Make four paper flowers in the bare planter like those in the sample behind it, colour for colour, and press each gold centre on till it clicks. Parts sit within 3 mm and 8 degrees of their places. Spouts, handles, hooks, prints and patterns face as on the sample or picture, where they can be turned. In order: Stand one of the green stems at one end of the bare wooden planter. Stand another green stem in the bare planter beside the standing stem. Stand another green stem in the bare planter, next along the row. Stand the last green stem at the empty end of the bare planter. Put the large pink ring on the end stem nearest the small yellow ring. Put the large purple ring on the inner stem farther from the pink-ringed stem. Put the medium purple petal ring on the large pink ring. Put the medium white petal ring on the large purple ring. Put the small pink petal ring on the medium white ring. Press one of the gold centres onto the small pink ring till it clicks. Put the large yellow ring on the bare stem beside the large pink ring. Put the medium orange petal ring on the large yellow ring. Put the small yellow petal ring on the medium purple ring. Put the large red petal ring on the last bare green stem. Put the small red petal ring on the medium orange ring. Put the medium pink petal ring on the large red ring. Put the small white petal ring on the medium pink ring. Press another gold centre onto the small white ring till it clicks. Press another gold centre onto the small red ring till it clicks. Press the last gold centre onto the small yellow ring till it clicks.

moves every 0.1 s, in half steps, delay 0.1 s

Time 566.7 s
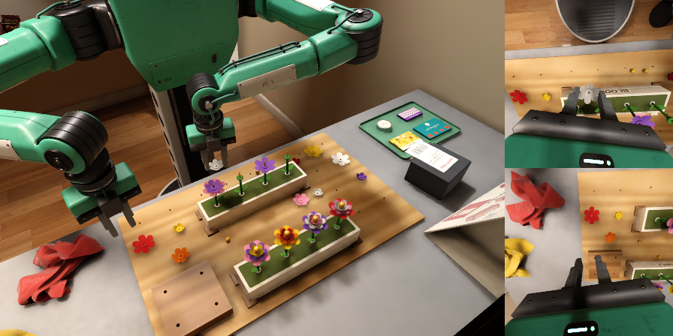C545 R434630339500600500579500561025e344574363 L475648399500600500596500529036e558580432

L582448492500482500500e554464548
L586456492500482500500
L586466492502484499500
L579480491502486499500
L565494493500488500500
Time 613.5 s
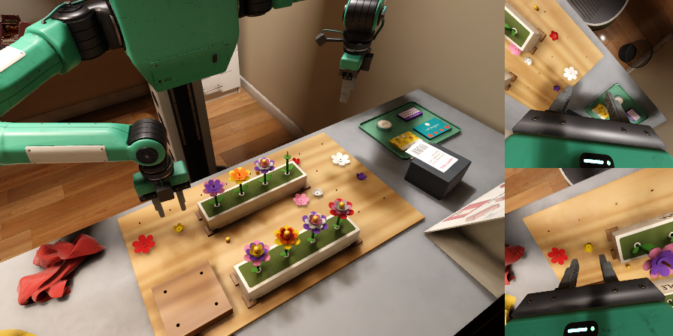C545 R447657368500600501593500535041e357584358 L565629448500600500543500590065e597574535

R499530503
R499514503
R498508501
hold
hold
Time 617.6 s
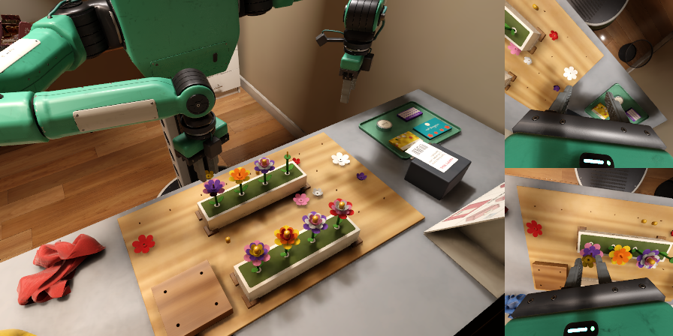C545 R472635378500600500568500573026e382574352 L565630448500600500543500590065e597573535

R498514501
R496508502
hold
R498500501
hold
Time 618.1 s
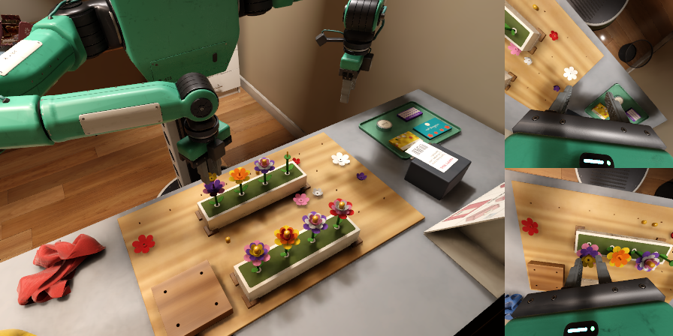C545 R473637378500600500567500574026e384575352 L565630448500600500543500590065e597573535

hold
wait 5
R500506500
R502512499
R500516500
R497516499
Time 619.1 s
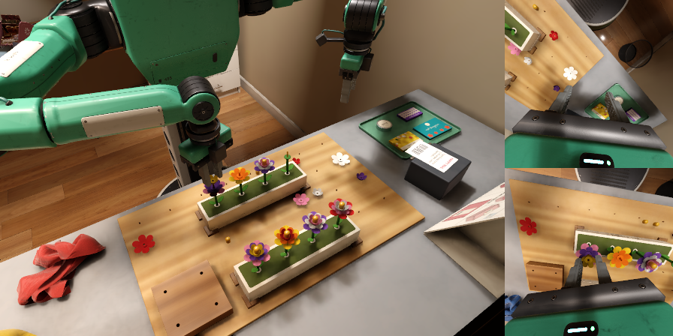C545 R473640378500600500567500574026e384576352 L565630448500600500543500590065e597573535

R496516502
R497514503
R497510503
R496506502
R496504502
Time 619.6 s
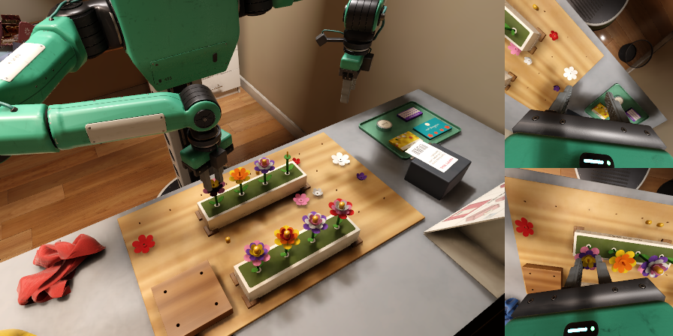C545 R473644378500600500567500574026e385578352 L565630448500600500543500590065e597573535

hold
hold
R498498501500500500510
hold
hold
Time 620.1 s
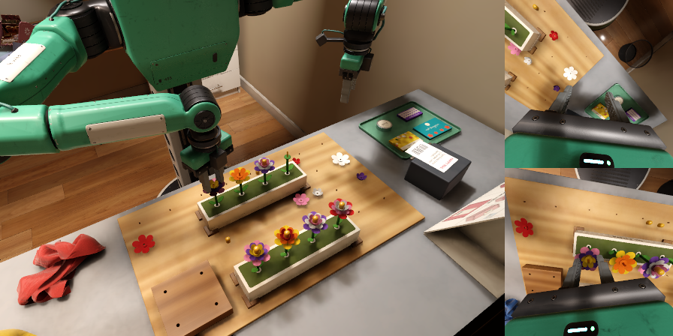C545 R473644378500600500567500574036e385579352 L565630448500600500543500590065e597573535

hold
hold
hold
hold
hold
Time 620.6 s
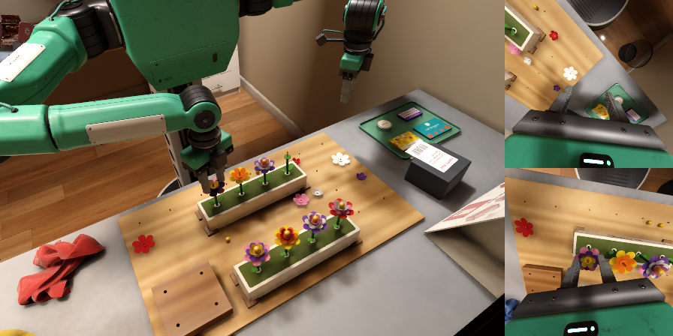C545 R473644378500600500567500574036e385579352 L565630448500600500543500590065e597573535

hold
R498480501
R493462499500502500500
R465462485500506500500
R433476473500512500528
R414494464500516500500
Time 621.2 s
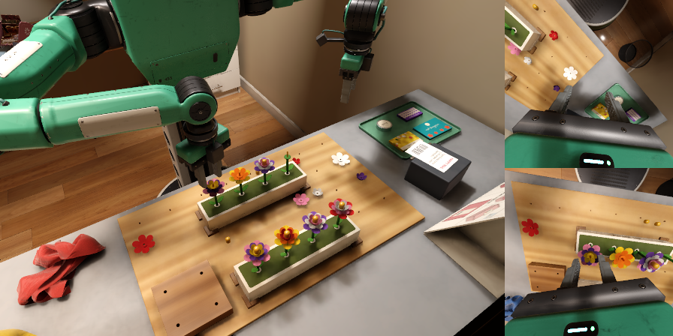C545 R470638377500600500569500573036e381576352 L565630448500600500543500590065e597573535

R409510462500516500500
R411522463500516500500e407508526
R414528464500516500500e415508529
R416534465500514500500e418512532
R419542466500514500500
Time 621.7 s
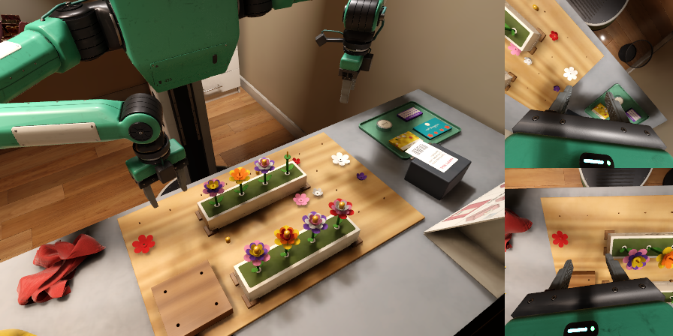C545 R447642366500600500579500561064e354577358 L565630448500600500543500590065e597574535

R425554470500516500500
R435562472501516502500
R454564481501514502500
R474558490498510501500
R488544497498506501500
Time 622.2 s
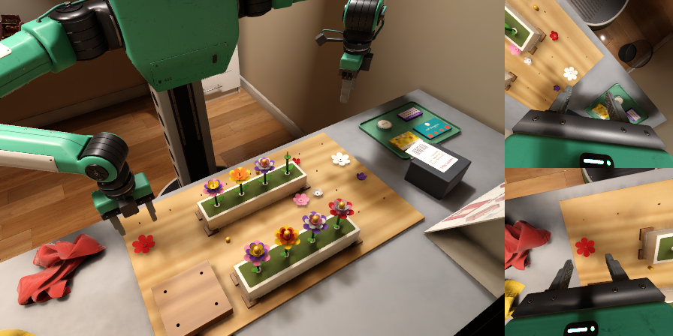C545 R429657358500600501587500550064e338583366 L565629448500600500543500590065e597574535

R496528500
R498514501
R499508503
hold
hold
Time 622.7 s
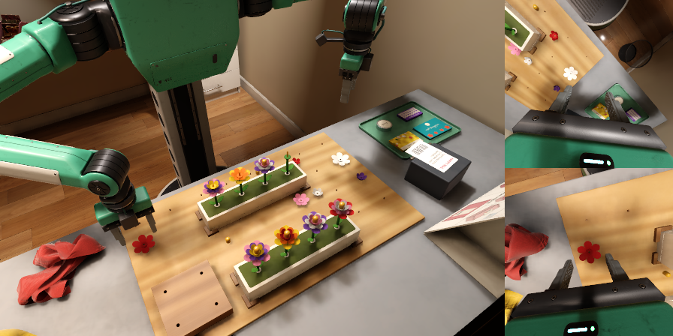C545 R427665357500600500588500547064e338586367 L565630448500600500543500590065e597574535

hold
R499518503
R499538503
R499542503e515512493
R499536503e513510494
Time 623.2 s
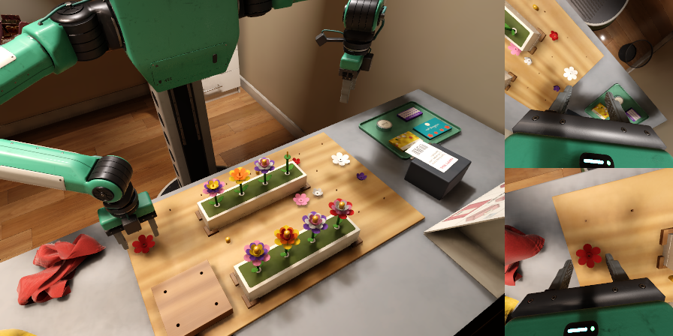C545 R427671358500600500588500547064e338587366 L565630448500600500543500590065e597574535

R500522500e509508496
R498512501e504506498
Re504502498
R499500503
hold
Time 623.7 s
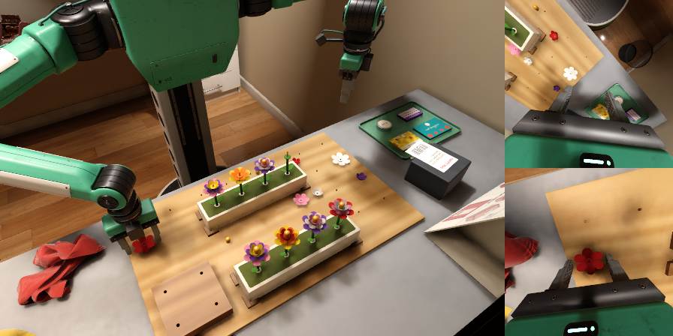C545 R427675357500600500588500547064e340589366 L565630448500600500543500590065e597574535

R499498503500502500497
R499498503500502500496
R498498501499500498497
hold
R498498501500500500497
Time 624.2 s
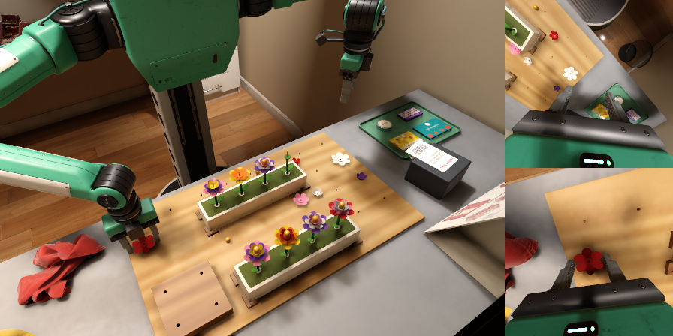C545 R427675358500600500588500547058e340589366 L565630448500600500543500590065e597574535

hold
R501500502500500500497
hold
R499498503500500500497
hold
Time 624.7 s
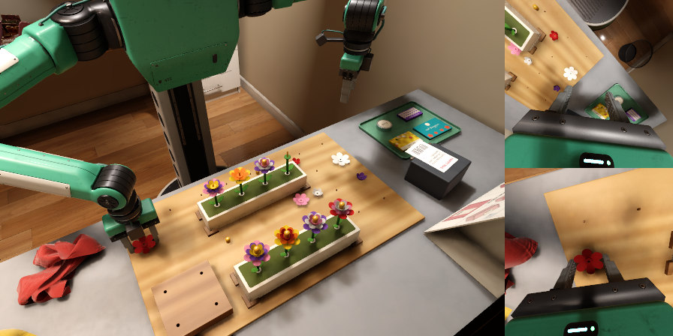C545 R427675358500600500588500547052e340589366 L565630448500600500543500590065e597574535

R498498501
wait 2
R499480503
R502458504500498500500
R512436508500492500500
R527420512500488500500
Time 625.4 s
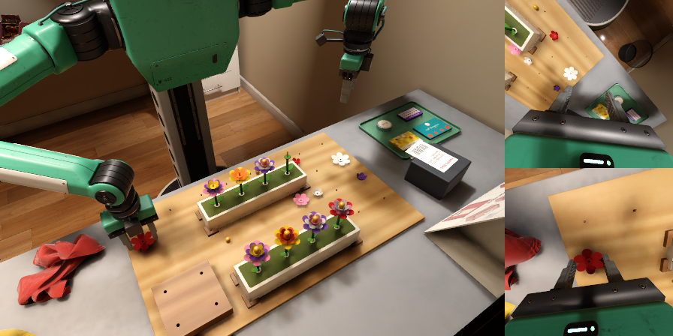C545 R427671358500600500588500547051e339587366 L565630448500600500543500590065e597574535

R543416522500488500500
R555422530500488500500e545474473
R565430532500486500500e562474468
R571436536500486500500e570478466
R574444539500488500500e581480466
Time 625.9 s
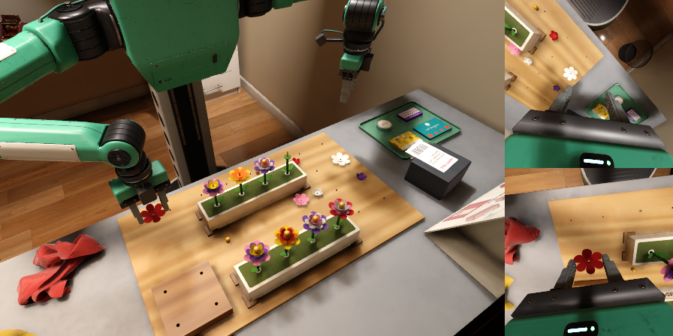C545 R440650364500600500582500557051e348581361 L565629448500600500543500590065e597574535

R577448540500488500500e587478470
R578452542500486500500e593478474
R580456543500486500500e595478477
R583460544501488497500
R583464544501488497500
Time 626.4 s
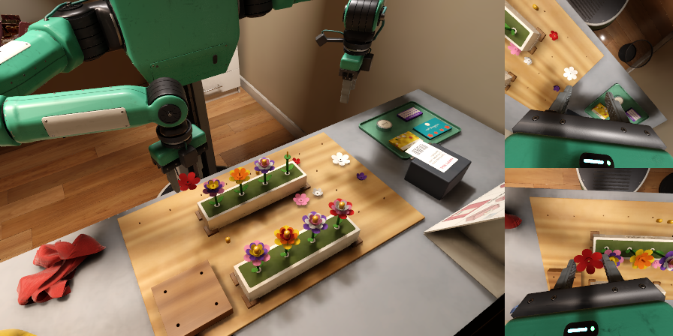C545 R462636375499600500574501567051e372574353 L565630448500600500543500590065e597574535

R581468545500486500500
R583468544500486500500
R585470543500488500500
R584472546499488498500e599482511
R584474546499486498500e597484516
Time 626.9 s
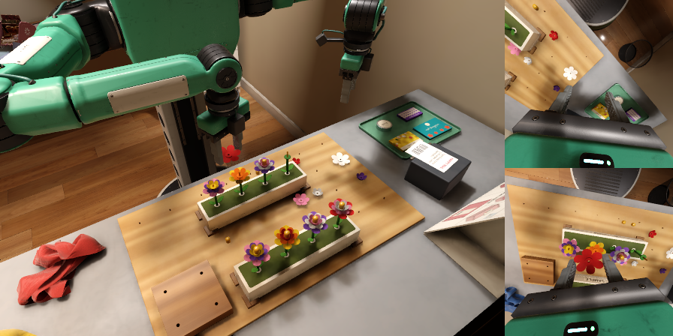C545 R486627388499600500565500576051e400570352 L565630448500600500543500590065e597574535

R586478545499486498500e597486522
R586482545502488499500
R584484546502488499500
R575492541499488498500
R561500534499490498500
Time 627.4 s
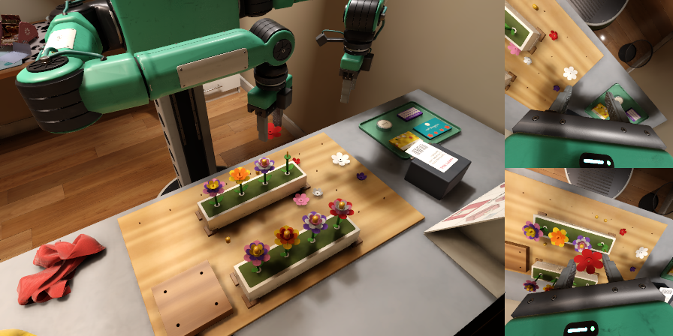C545 R510621400499600501555500583051e427566359 L565630448500600500543500590065e597574535

R536510521499494498500
R512518508
R500516500
R497508499
hold
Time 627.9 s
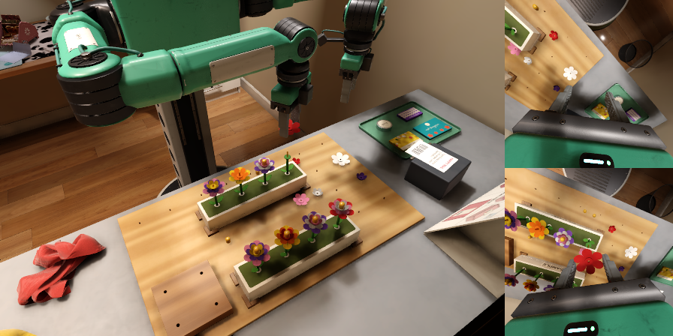C545 R520625405500600500551500586051e437568363 L565630448500600500543500590065e597574535

hold
hold
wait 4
R496498502
hold
hold
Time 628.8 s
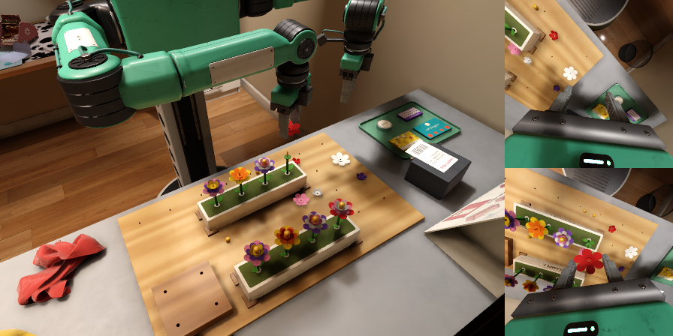C545 R520625405500600500551500586051e437568363 L565630448500600500543500590065e597574535

R496516500
R494534501
R494548501
R494552501
R495544502
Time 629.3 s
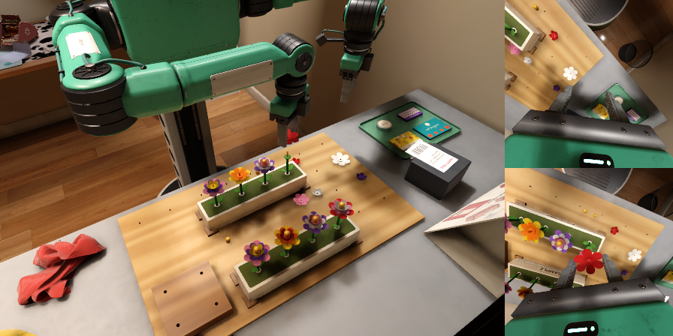C545 R519633405500600500551500586051e436572363 L565630448500600500543500590065e597574535

R496530502
R498518501
R498508501
hold
hold
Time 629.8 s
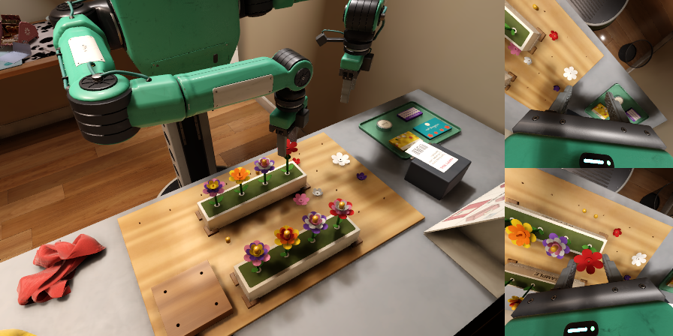C545 R519640405500600500551500586051e437577363 L565630448500600500543500590065e597574535

R497498499
hold
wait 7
R499506503
R499512503
R498516501
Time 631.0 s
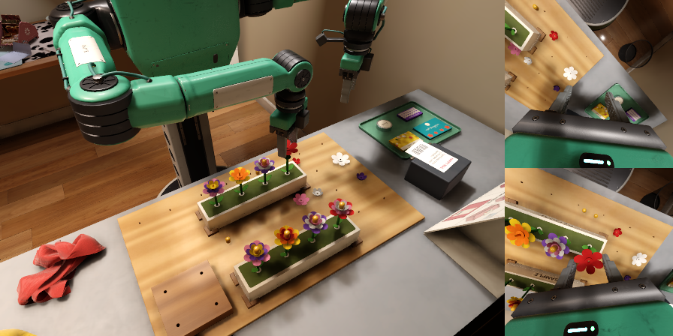C545 R519641405500600500551500586051e437577363 L565630448500600500543500590065e597574535

R498516501
R498516501
R498516501
R498512501
R498508501
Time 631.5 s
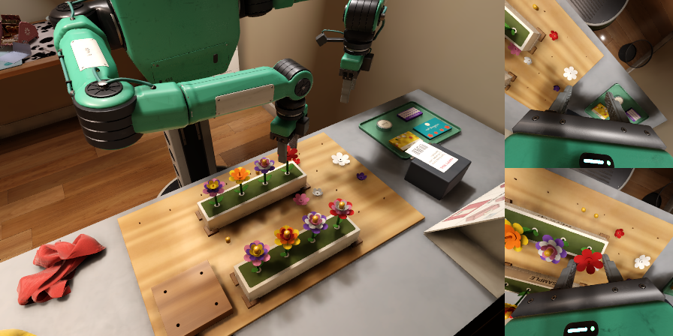C545 R519646405500600500551500586051e437580363 L565630448500600500543500590065e597574535

hold
hold
hold
R496498502500498500509
hold
hold
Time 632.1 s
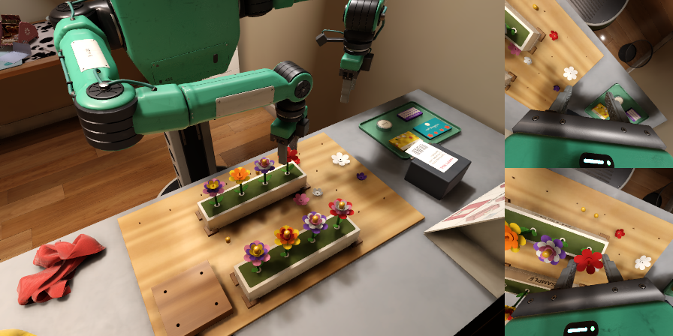C545 R519647405500600500550500586059e437580363 L565630448500600500543500590065e597574535

R498498501
hold
hold
R498478501 L478502490500490500500
R493456499500502500500 L455508478500480500475
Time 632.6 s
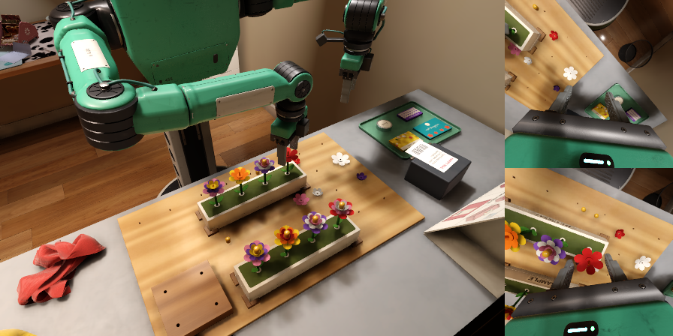C545 R520647405500600500550500587060e437580363 L565630448500600500543500590065e597574535

R469446483500506500500 L438516469502472499500
R440446470500510500500 L426522463502466499500
R423456460500514500500 L423528460500464500500e507500412
R415468457500514500500 L424532462497464499500e502500411
R412476456500514500500 L427540465498464501500e498510411
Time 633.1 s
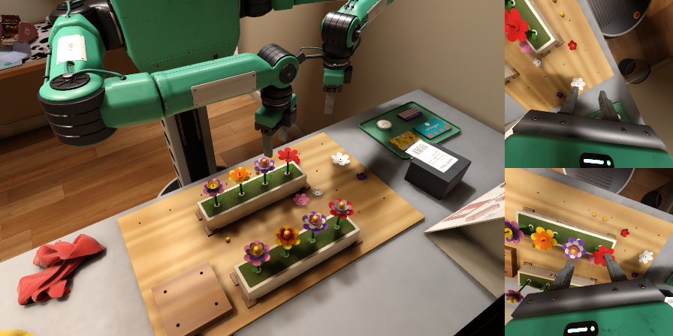C545 R509634399500600500556500583060e426573358 L549635439500600501517499599040e599574516

R411480457500514500500 L433548467500462500500e492522409
R410484455501514502500 L440556470500462500500e489528415
R409484453501512502500 L448562473498464501500e486532430
R410484455500512500500e396490494 L461568482498464501500
R411488457500514500500e394492499 L474568490500468500500
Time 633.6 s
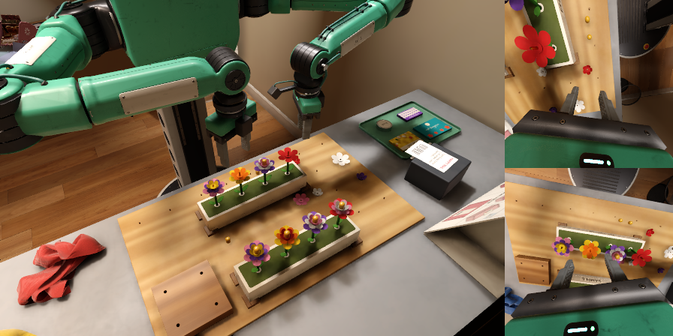C545 R485629386500600500566500575060e398571352 L532650429500600500482500598040e597579493

R410490455500514500500e398496506 L487554495500480500500
R412492454501514502500 L495536498498490501500
R412492454501514502500 L498520501
R410494455498512501500 L499510503500498500500
R409496453498512501500
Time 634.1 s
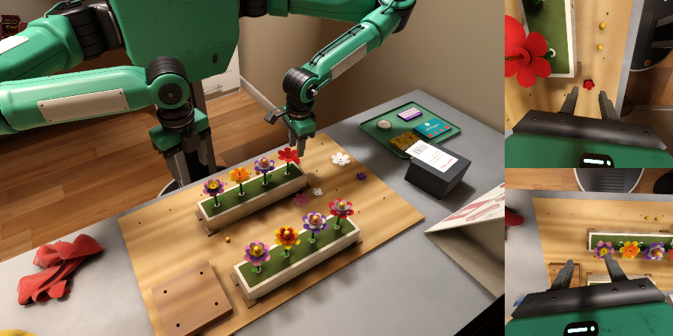C545 R460627373500600501576499565060e369570354 L529663427500600500465500594040e596586487

R412496454500514500500
R412498454501514502500e413502536
R412502456501514502500
R424504462498512501500
R435508468498510501500
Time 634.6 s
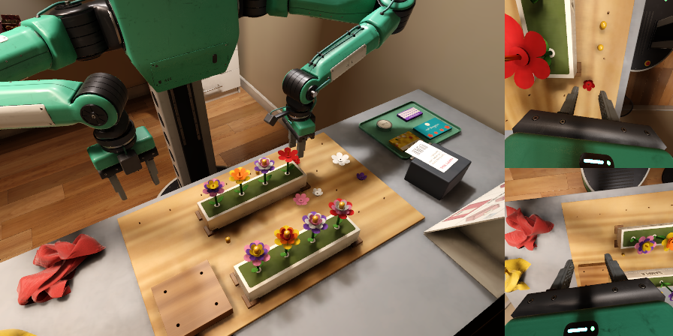C545 R435627360500600501584499555060e342572364 L529664427500600500464500593040e596587487

R455508478
R473508488500504500500
R487506495
R495504498
R498502501
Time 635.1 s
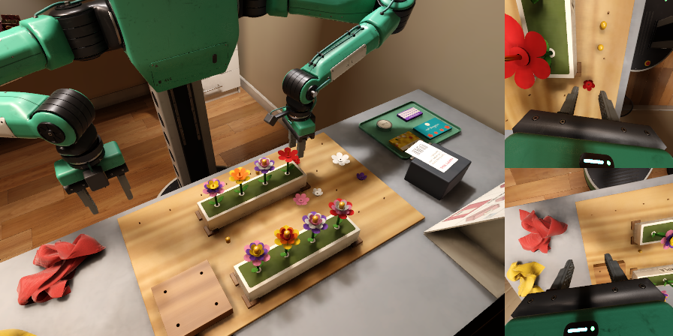C545 R424629354501600500587499550060e332574370 L529664427500600500464500593040e596587487

hold
R501498502500502500500
R501498502
hold
hold
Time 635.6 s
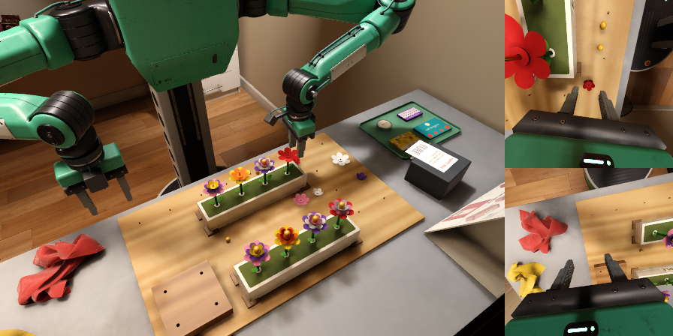C545 R424630353500600500587500549060e332574370 L529664427500600500465500593040e596587487

hold
R502498504 L502500504
hold
R502498504
L501498502
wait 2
L499512503
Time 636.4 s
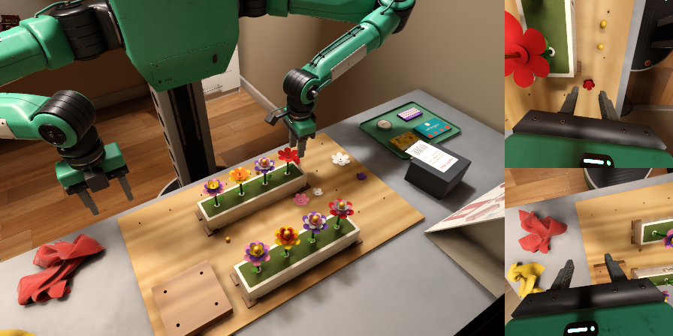C545 R424630354500600500587500549060e333574370 L529664428500600500465500593040e596587488

L499528503500502500500
L501536502
L501536502
L499528503
L499518503
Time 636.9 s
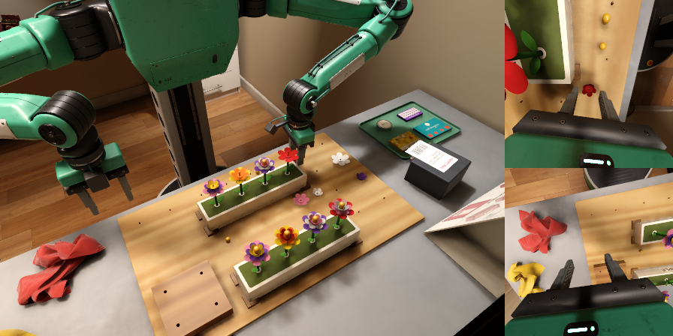C545 R425630354500600500587500549060e333574370 L529672428500600501465499594040e595591487

L501510502
L501506502
L499502503
hold
hold
L501498502500500500497
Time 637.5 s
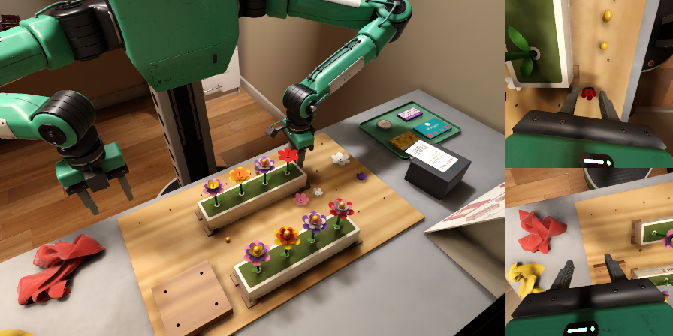C545 R424630354500600500587500549060e333574370 L529675428500600501465499594040e595593487

L501498502500500500496
L501498502498500501497
hold
L499500503500500500497
hold
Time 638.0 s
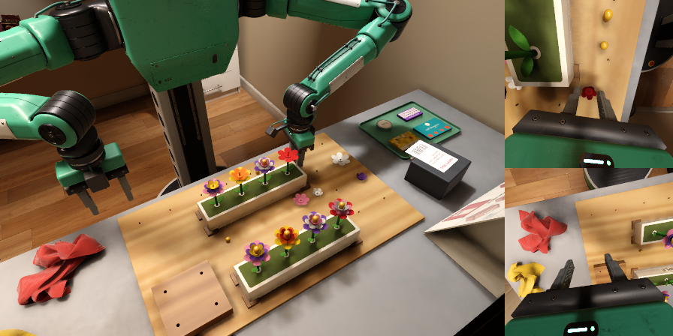C545 R424630354500600500587500549060e333574370 L529674428500600500465500594034e595593487

L499498503500500500497
hold
L501498502499500498497
hold
L500500500500500500500
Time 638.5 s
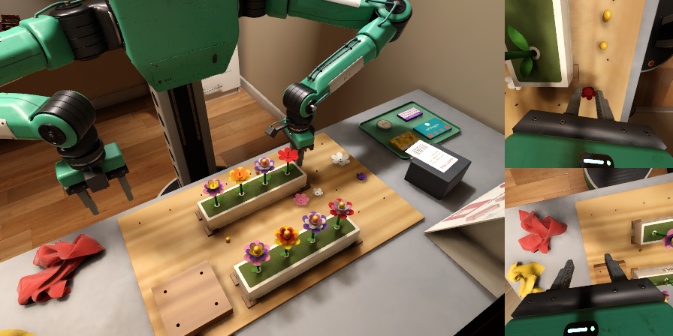C545 R424630354500600500587500549060e333574370 L529674428500600500465500594027e595593487

hold
L499498503
hold
hold
L501482502
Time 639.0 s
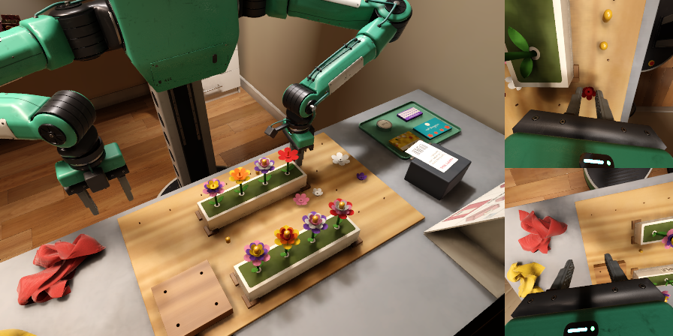C545 R424630354500600500587500549060e333574370 L529674428500600500465500594026e595593487

L501460502e503478501
L501432502e506460504
L498414501500502500500e506454504
L494412496500516500500e503454497
L486420489500530500500
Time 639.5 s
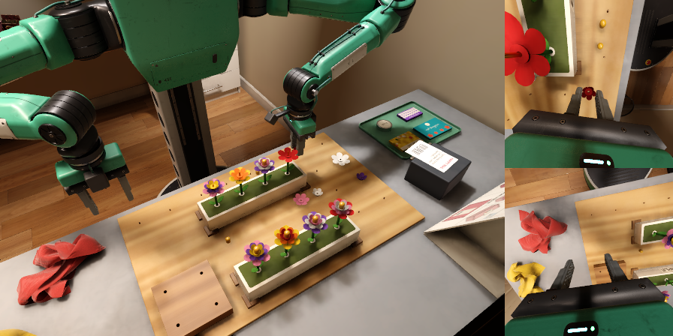C545 R424630354500600500587500549060e333574370 L529661428500600500466500594026e596585488

L477428477500534500500
L466438469500534500500
L459446461500536500500
L454452457500536500500
L451458454500534500500
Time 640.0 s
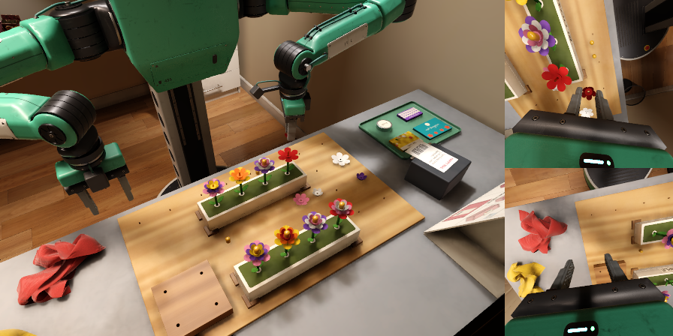C545 R425630354500600500587500549060e333574370 L522642420500600500497500600026e593576478

L450464452500534500500
L448470451500534500500e459480428
L447474449500536500500e455484428
L446480447500536500500e455490433
L446486447498534501500e452496436
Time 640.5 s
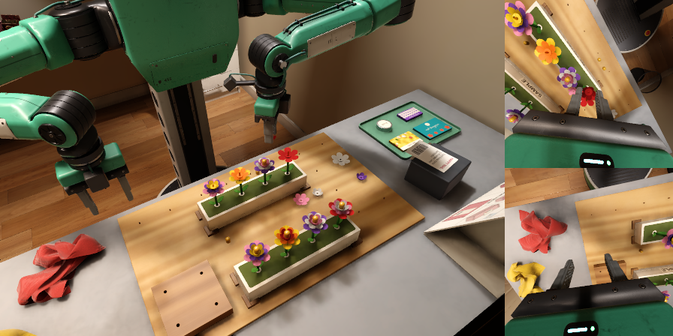C545 R424630353500600500587500549060e333574370 L507632406500600501530499595026e583570458

L445492446498534501500e451502439
L446498447498534501500e447506440
L451512454498534501500e450514448
L460526463498530501500e457518458
L476530480500520500500
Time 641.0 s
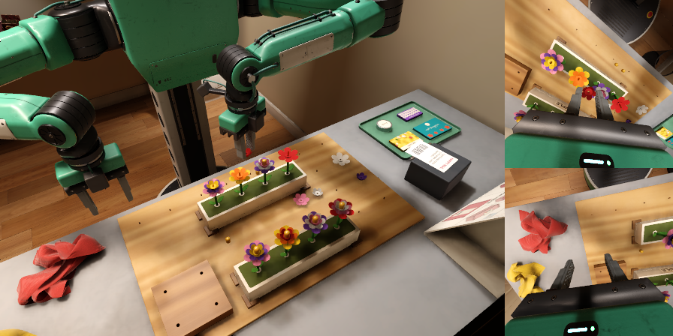C545 R424630353500600500587500549060e333574370 L493632391500600500560499580026e569571442

L493524494500510500500
L501516502
L502510504
hold
hold
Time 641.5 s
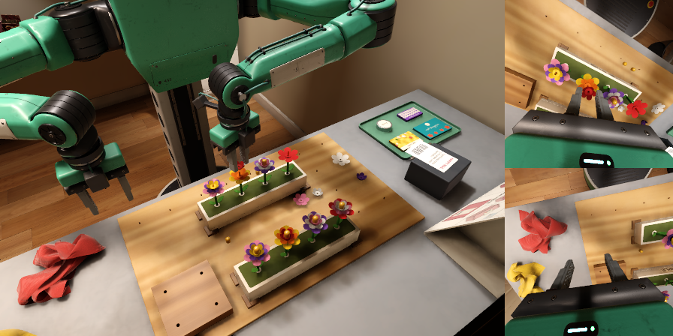C545 R425630354500600500587500549060e333574370 L489638388501600501568499574026e566574438

hold
hold
hold
hold
L502498504
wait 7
L503504501
L502510499
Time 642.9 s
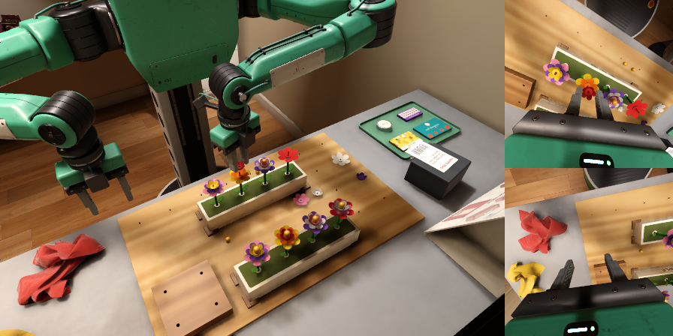C545 R424630353500600500587499549060e333574370 L490638388501600500568499574026e566574438

L500514500
L499516503
L499516503
L501512502
L502510504
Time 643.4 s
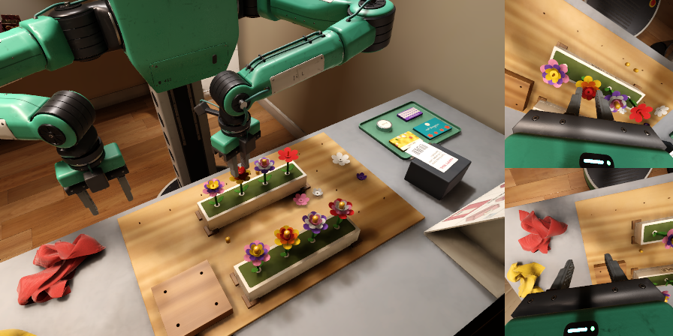C545 R424630353500600500587499549060e333574370 L490642387500600500567499574026e566577438

L502506504
L501502502
L501500502
hold
hold
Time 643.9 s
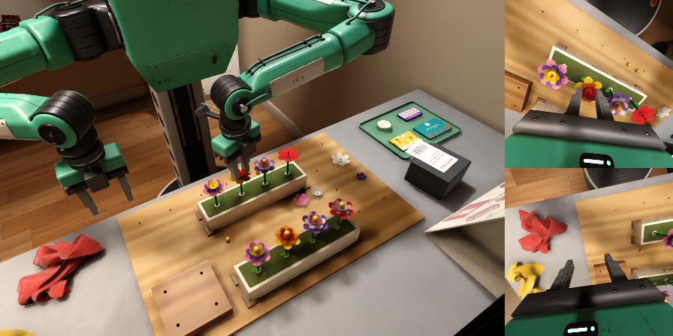C545 R424630354500600500587499549060e333574370 L490644387501600500568499574026e566578438

L502498504498500501510
hold
hold
hold
hold
